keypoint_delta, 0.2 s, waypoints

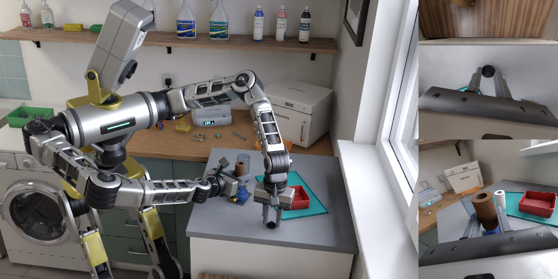R 106 763 1198, 65 21 73, 75 0 -66, 33. L 192 825 1034, 0 100 0, -93 0 38, 28. Base. Camera 851, 0 46 89, 100 0 0

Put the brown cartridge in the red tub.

R500500500508500493492500507 L500474499500500500500500500 B500500500
